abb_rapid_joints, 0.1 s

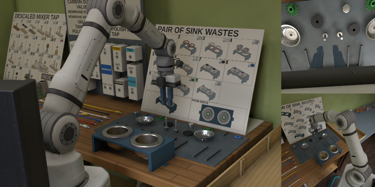R joints 20 35 90 0 55 4, 611 -203 125, 0 -1 -100, -40 -92 1, 20. Torso joints 512. Camera -828 -525 618, 92 27 -29, 27 -96 -5
MoveAbsJ [20.1,34.6,89.6,-0.4,55.4,3.6], vmax, fine, tool0;
g_MoveTo 20.2;
Set_torso [511.8];

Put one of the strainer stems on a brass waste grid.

MoveAbsJ [20.1,34.8,89.7,-0.4,55.0,3.6], vmax, fine, tool0;
